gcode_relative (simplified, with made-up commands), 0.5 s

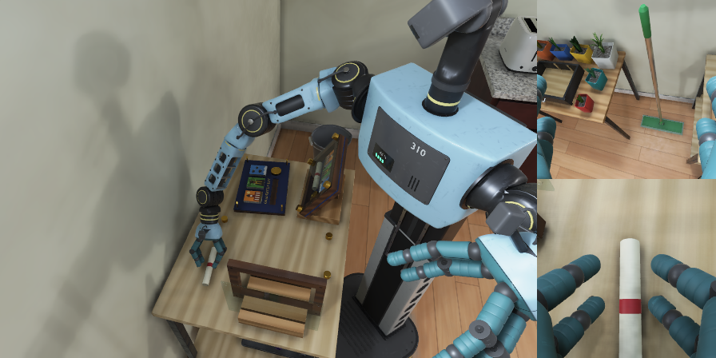R 533 -281 60, 37 52 -77, 81 -59 -1, 36, tips 19 -26 132, 19 26 131, -19 26 131, -19 -26 131. L 415 290 706, 77 -26 -58, -47 -85 -24, 112, tips 19 66 131, 19 -66 131, -19 -66 131, -19 66 131. Base. Camera 635 346 1089, -33 -60 -73, -87 49 -2

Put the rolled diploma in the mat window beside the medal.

T1 G91 G1 X0.3 Y0.7 Z0.4
T2 G91 G1 X-0.5 Y-0.4 Z0.2
